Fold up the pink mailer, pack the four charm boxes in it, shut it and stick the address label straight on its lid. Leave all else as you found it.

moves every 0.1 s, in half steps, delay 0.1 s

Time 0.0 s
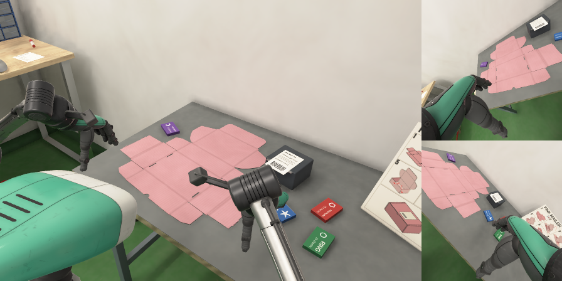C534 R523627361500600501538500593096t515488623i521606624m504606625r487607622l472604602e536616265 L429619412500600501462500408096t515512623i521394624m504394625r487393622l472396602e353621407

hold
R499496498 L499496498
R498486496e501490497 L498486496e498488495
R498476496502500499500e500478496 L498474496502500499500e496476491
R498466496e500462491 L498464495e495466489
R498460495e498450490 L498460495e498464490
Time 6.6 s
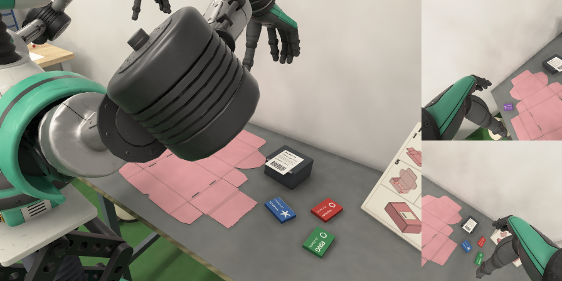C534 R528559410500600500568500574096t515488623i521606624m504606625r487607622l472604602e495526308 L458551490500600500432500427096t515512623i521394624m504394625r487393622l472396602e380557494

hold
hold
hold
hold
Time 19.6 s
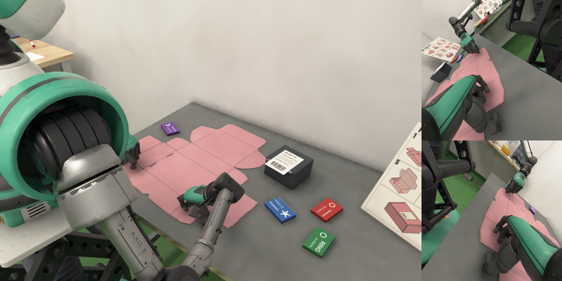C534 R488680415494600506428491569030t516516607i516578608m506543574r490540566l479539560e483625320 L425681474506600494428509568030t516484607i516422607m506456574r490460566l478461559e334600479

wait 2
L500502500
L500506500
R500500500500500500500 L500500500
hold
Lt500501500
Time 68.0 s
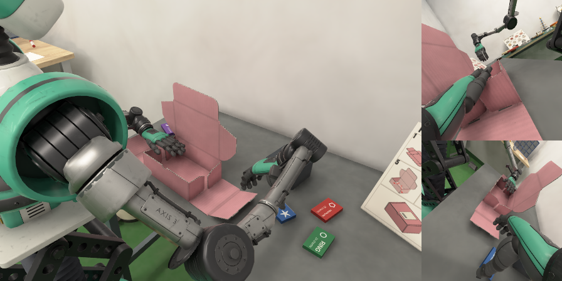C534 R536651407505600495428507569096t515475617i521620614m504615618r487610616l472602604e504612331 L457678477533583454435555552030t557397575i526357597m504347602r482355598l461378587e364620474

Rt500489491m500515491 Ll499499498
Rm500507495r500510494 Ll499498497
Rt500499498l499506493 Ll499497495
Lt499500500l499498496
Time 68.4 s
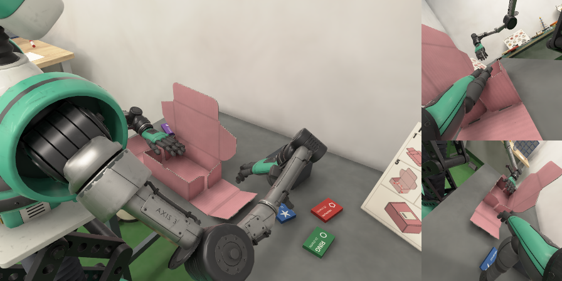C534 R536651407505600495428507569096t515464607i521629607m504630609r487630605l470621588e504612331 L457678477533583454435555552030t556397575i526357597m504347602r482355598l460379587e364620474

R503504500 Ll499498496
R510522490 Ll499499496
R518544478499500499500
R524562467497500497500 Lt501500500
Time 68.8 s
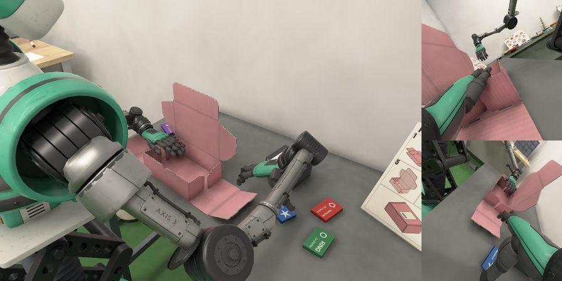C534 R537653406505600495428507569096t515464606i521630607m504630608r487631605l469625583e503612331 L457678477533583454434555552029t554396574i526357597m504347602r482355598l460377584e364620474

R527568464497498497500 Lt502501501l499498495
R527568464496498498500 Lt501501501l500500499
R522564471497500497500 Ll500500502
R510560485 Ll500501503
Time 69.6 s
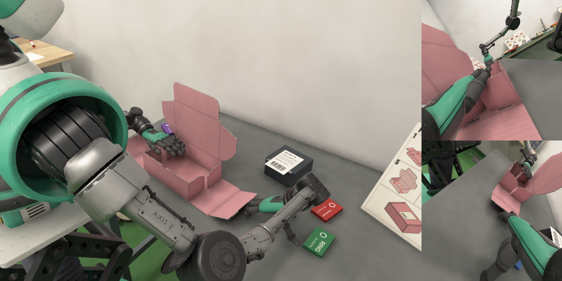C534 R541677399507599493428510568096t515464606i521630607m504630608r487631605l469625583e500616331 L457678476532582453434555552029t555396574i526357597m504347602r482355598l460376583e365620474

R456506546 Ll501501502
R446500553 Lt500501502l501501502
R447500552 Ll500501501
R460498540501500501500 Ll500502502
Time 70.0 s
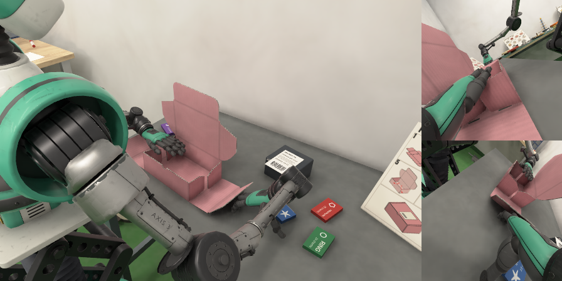C534 R533678407507599493428510568096t515464606i521630607m504630608r487631605l469625583e498618332 L457678476532582453434555552029t555396574i526357597m504347602r482355598l461376584e365620474

R471496530504498504500 Lt501501501l499502502
R481490521507500507500 Ll500502503
R484486518510500510500
R481484521511500512500m500504498
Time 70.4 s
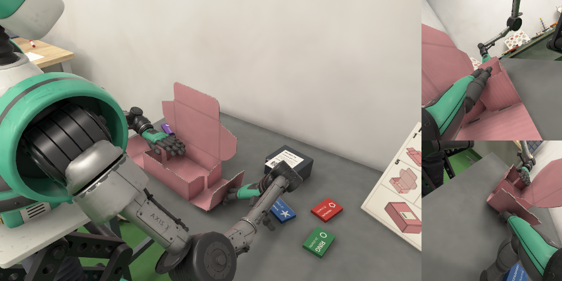C534 R528676412504600496428505569096t515464606i521630607m504626610r487631605l469625583e497620334 L458678476532582454434555552030t556396575i526357597m504347602r482355598l460378586e365620474

R476484525511498515500m500506497 Ll499501501
R471486530511498515500m500508496
R465490535511500515500m500509496 Ll499500500
R460496537508500512500m499508496r500500499 Lt499500500
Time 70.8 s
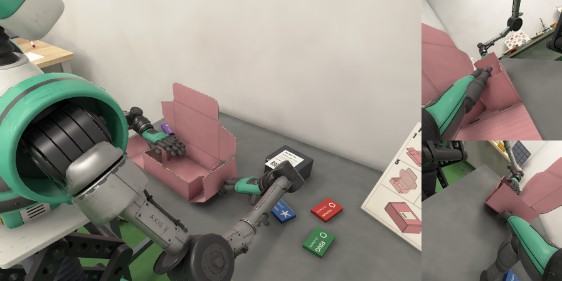C534 R524672416494600507428491568096t515464606i521630607m505629609r487631605l469625583e496621335 L458678476532582454434555552030t556396575i526357597m504347602r482355598l460378586e365620474

R460502537507500510500
R465498535508500509500 Ll500500501
R469498531508500509500m500501499
R481498520 Lt502501501
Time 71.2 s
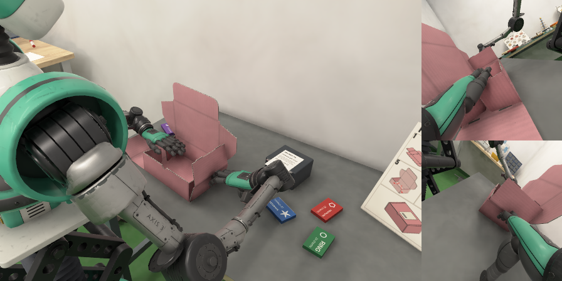C534 R515671424485598514429480567096t515464606i521630607m504633607r487631604l469625583e492624338 L457678477532583454434555552029t554396574i526357597m504347602r482355598l460376584e364620474

Rm499500500 Ll500500501
Rm500499500
hold
Ll500501501
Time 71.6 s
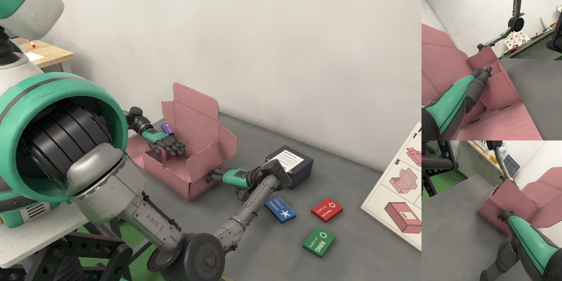C534 R514671425484598514429479567096t515464606i521630607m504631607r487631604l469625583e492625338 L457678477533583454435555552029t555396574i526357597m504347602r482355598l460377585e364620474

Ri500500501m500500501r500500501l501499501 Ll500501501
R501496504503500503500t500505506i500494506m500493506r500494506l502495506
R498488507507500507500t500512510i500488510m500487511r500488510l503490510
R494480508510500510500i500486510m500487510r500487510l502491509 Ll499500499
R493478510511500512500t500509506i500486509m500488508r500487509l501491508 Ll499500498
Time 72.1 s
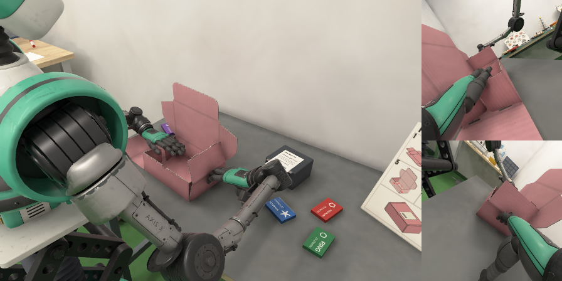C534 R513670426481597517430475566096t515472614i521621615m504621616r487622612l472618591e492625338 L458678477533583454435555552029t555396574i526357597m504347602r482355598l461378587e364620474

R493478510511500512500t500505503i500488508m500488507r500487508l500492507 Ll499499498
R494478508511500512500t500504502i500489506m500489505r500487505l500491508 Ll499499497
R494478508509500513500t500504502i500487504m500489503r500487503l500489507 Ll499499497
R495478510509500513500t500505503i500489502m500490501r500490501l500490506 Ll499498496
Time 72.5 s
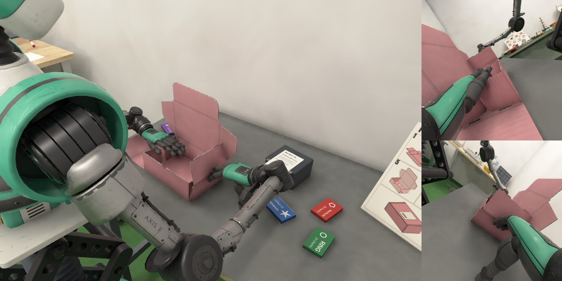C534 R512665427475594524432465564096t515479618i521608623m504607624r487608621l472609599e491626338 L458678477533583454435555552029t555396574i526357597m504347602r482355598l461378587e364620474

R492478512511500512500t500508504l500496502 Ll499498495
R488478517510500510500t500509504l500499501 Ll498497494
R484478518508500509500t500512503 Ll498497494
R482478519507500507500t500504501i500498500m500499500 Ll498497494
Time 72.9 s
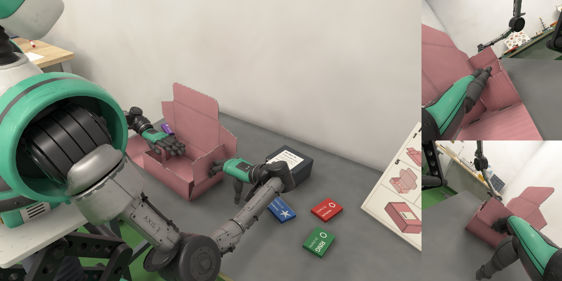C534 R509660429467589531435454561093t515489623i521596626m504597625r487598622l472598606e490627340 L457678477533583454435555552029t555396574i526357597m504347602r482355598l460376584e364620474

R482478519508500509500t500519504i500491501m500495500 Ll499498494
R482478519508500509500t500503500i500503500m500501500 Ll499498495
R479484522508500509500 Ll500498495
R474492527510500510500i500506499 Ll500500499
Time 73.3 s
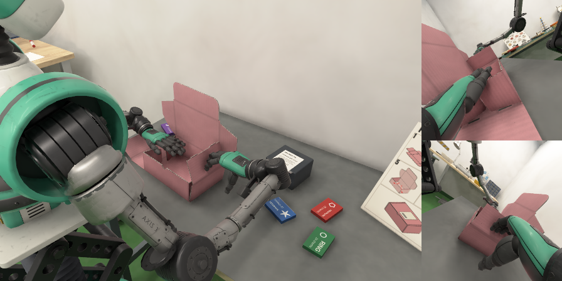C534 R505655433462585536438448558078t515501626i521593626m504595625r487597622l472598606e488628341 L457678476532582453434555551029t555396574i526357597m504347602r482355598l459373578e365620474

R469498531508500512500i500503499 Ll501502502
R470502533508500512500i500503499 Ll501503504
R473506530507500507500i500502500
R476510525504500504500i500499500 Ll500502503
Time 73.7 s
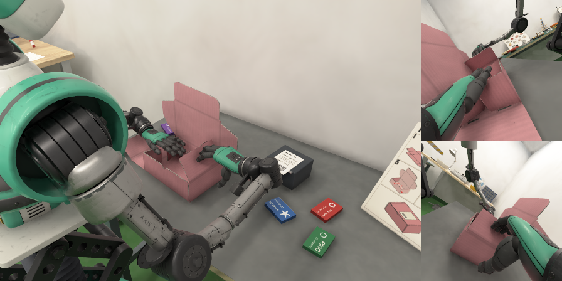C534 R500654438456580541442440555085t515497624i521597625m504596625r487597622l472598606e486630344 L457678476532582453434555551029t555396574i526357597m504347602r482355598l459374578e365620474

R479516519 Ll500501503
R481518518i500499500 Ll500502503
R487514515 Ll500502503
Ll500502503
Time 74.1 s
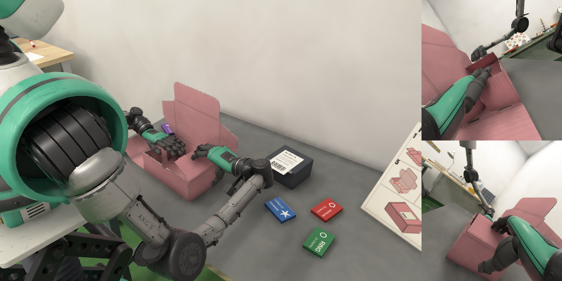C534 R495656442454578542443438554085t515497624i521596625m504596625r487597622l472598606e483631346 L457678476532582453434555551029t555396574i526357597m504347602r482355598l460375581e365620474

Lt500501501l500501503
R500502503
Lt500501501l500502503
Lt498500500
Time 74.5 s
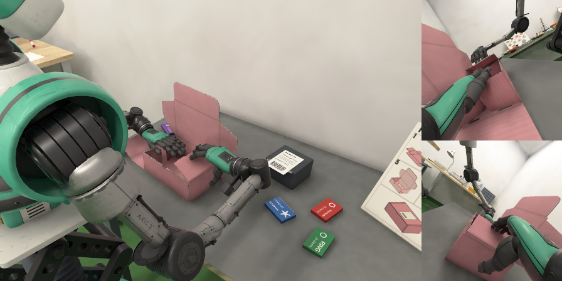C534 R495657443455578542443438554085t515497624i521597625m504597625r487597622l472598606e483631347 L457678476532582453434555552029t554396574i526357597m504347602r482355598l460375583e365620474

Rt500502500i500499500m500500501l500502499 Ll500502503
R497504506499500499500t500507500i500493500m500494500r500495500l500497501 Lt499499500
R493508510497500497500t500512500i500488500m500488500r500489500l500493503 Lt500500501l500502503
R490512512496500496500t500513500i500487500m500488500r500489500l500494503 Lt498499501
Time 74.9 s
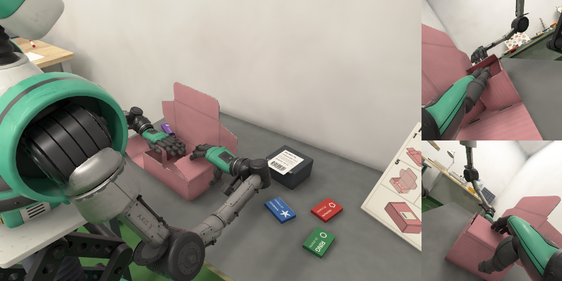C534 R494657443455579542443438554081t515499624i521594625m504596625r487596622l472598606e483631347 L458678477532583454434555552028t552395574i526357597m504347602r482355598l460376584e365620474

R490514512496500496500t500512500i500487500m500488500r500489500l500498501 Lt498500501l500503503
R495514510t500511500i500488500m500488500r500488500l500495501 Lt499501501l500504504
R500512506497500497500t500501500i500488500m500488500r500488500l500490501
R500512503t500504500i499500500m500502500r500497500l500490500 Lt500501501l499500500
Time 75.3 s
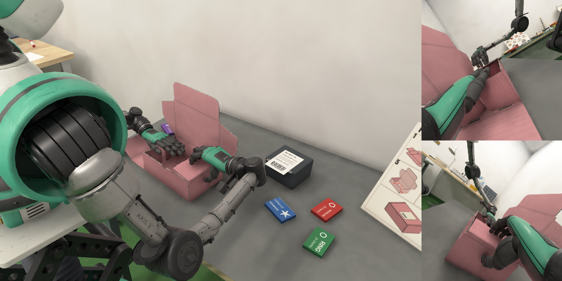C534 R493659445457581541441441555052t515513624i521578625m504581625r487579622l473588610e482632348 L457678477533583454435555552028t550394574i526357597m504347602r482355598l460379588e364620474

R498512504t500506500i500502500 Lt501501501l499499499
R498512504493500493500t500510499i500498499m500501499r500502500l500497499 Ll499499498
R497512506487500480500m500496499r500497500l500496500
R494514505481500471500t500506500i500495500 Ll500500499
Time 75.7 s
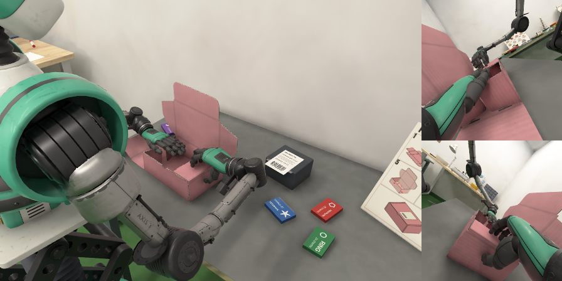C534 R493661445461584538439445557048t515516624i521578625m504582625r487577622l473579609e483631347 L457678476532583454434555552028t550395574i526357597m504347602r482355598l460378585e365620474

R494516505480500470500
R497516506480502470500l500499500 Ll500499500
R497516506480502470500t500506500i500497500m500498501r500497500l500497500 Lt501500500l500499499
R498514504487502468500 Ll500501501
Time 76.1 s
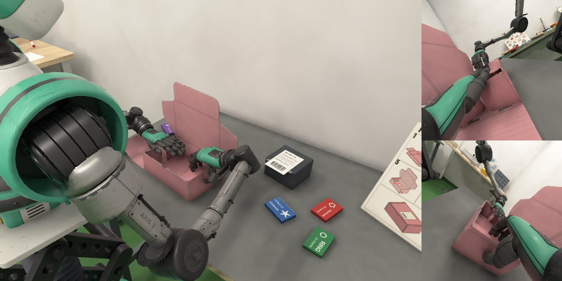C534 R493663445477593527431465563043t515519624i521574625m504579625r487574622l472576609e485630346 L457678476532582453434555552028t550395574i526357597m504347602r482355598l460376584e365620474

R500514503497502467500t500505499i500496500m500497500r500497500l500497500 Ll500502503
R504514502504502466500t500506499i500495500m500497500r500497500l500497500 Ll500501502
R506514503507502466500m500497499l500497500 Ll500502503
R506512503508504468500t499505499i500496499m500497499r500498500l500497500 Lt500501501l500501501
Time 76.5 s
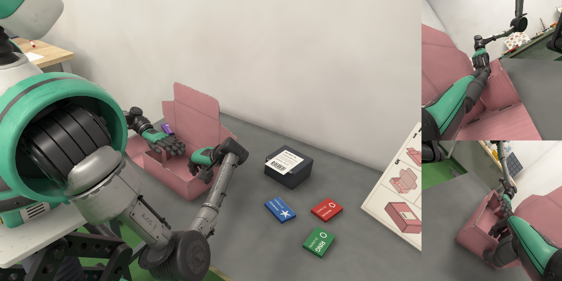C534 R494666445502597524426486566034t516524624i521571625m504575625r487570622l472572609e485630342 L457678476532582454434555552028t551394573i526357597m504347602r482355598l460376584e365620474

R506512503510504469500t499505499i500495499m500497500r500498500
R508512503514504471500t499506499i500495499l500498500 Lt500501502
R510512502518502472500t500506499i500495499m500498500r500498500 Lt500501502l500502502
R510514502522502474500t500507499i500494499m500497499r500498500l500498500
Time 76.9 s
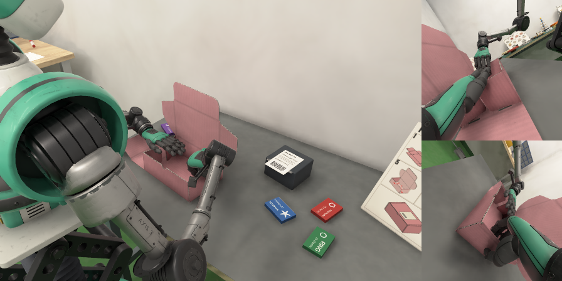C534 R495668446523592531426496567027t515528623i521569625m504572625r487567622l472569609e483630335 L457678477532582454434555552028t551395574i526357597m504347602r482355598l460376584e365620474

R508516503525500474500t500507499i499493499 Ll500502502
R510518505525500474500t500507499i499491499m500497500l500498500
R510520507524500475500t500508498i499490498r500498500
R510518507518502481500t500510498i500489498m500497500l500498500 Ll500501501
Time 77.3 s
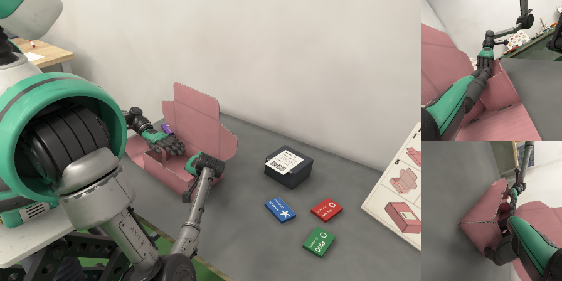C534 R496669446537582544426497567024t515530623i521568625m504569624r487566622l472568609e479631330 L457678476532582453434555552028t551395574i526357597m504347602r482355598l460378586e365620474

Rt500511497i500488497m500497499r500498500e483506494
Rt500513496l500498500 Ll500501502
Rt501514496i499488497m500498500r500499500
Ll499501501
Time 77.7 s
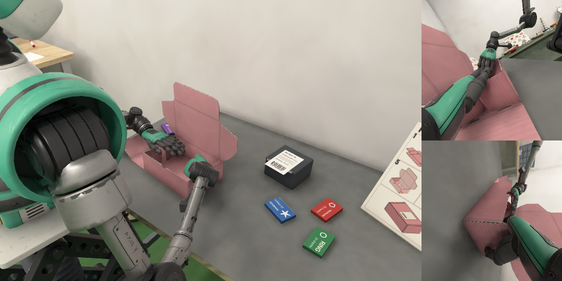C534 R497670446544574550426498568020t515531623i521567625m504566624r487564622l472566609e476631327 L457678476532582453434555552028t551395574i526357597m504347602r482355598l460378586e365620474

hold
R508508506t501516495i500486497m500498500r500499500 Lt501500500
R510512505t502518494i500486496m500498499
R513514502500500500500t502520494i500484496m500497499r500499500l500499500 Ll500500499
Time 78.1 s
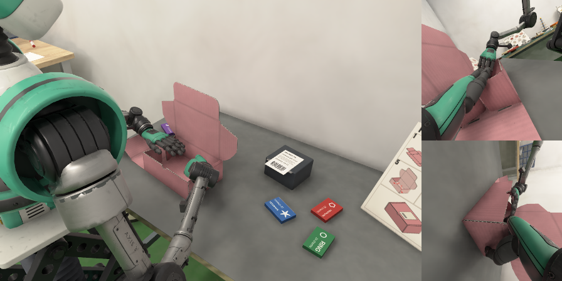C534 R497670446544574550426498568017t515532623i521565625m504564624r487562622l472565609e476631327 L457678476532582454434555552028t551395574i526357597m504347602r482355598l460378586e365620474

R513514502t502520493i499484495m500496498r500499500l500498500
R513514502t503520493i499483495r500499500 Ll501500501
R511514503t503520493i499482494m501495498r500498500 Ll500499499
Lt500501501l500500501
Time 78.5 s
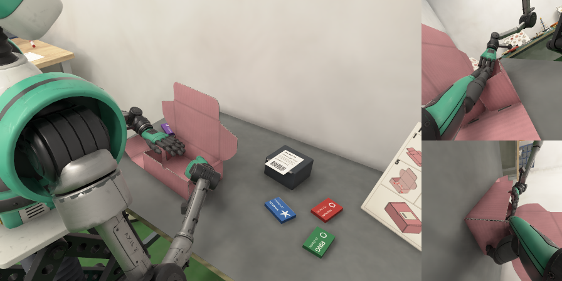C534 R498671446544574551426498568013t514536622i521565625m504563623r487562622l472563609e476631326 L457678476532582453434555551028t551394574i526357597m504347602r482355598l460377584e365620474

R510512505t504520492i499480493m500494498l501499500 Ll500501501
Rt505521491m500494498r501494498 Ll500502502
Rt505522491i499480493m500493498 Ll500501502
Lt500501501l500501501
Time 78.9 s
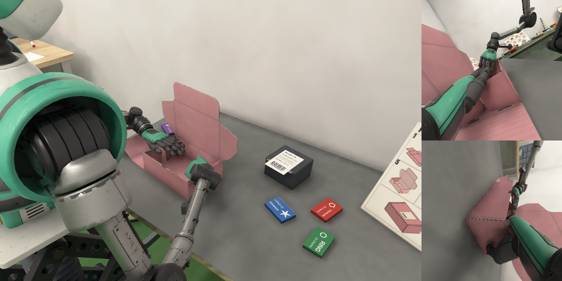C534 R498671446544574551426498568011t514537622i522563625m504562623r488560622l473562609e476631326 L457678476532582453434555552028t550395574i526357597m504347602r482355598l460377585e365620474

Rt505524490i498479493r500495498 Ll500501502
Ll500501501
R510510505t506525489i498479492 Lt502501501l500501501
R510508505
